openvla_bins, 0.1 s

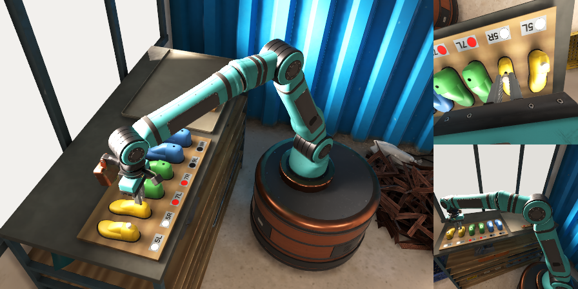R -237 163 1162, -1 72 70, -28 67 -69, 14. Camera 1025, 1 -72 -70

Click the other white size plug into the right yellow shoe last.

128 130 130 128 127 127 1
